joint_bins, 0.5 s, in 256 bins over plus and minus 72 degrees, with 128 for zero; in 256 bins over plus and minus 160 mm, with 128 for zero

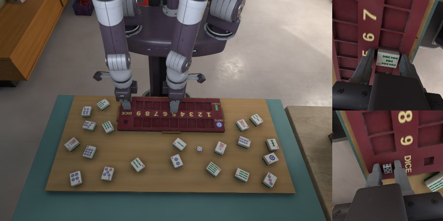R joints -3 18 32 122 -1 7 -85, 325 -174 47, 0 0 -100, 100 0 0, 27. L joints -34 28 22 116 1 14 -57, 325 7 49, 0 -1 -100, -100 0 0, 51. Torso joints 646. Base. Camera 800 -38 710, -56 2 -83, -1 100 3

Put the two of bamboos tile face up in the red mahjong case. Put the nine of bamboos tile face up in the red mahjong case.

130 123 123 129 129 136 121 144 130 124 124 128 128 136 132 146 128 128 128 128
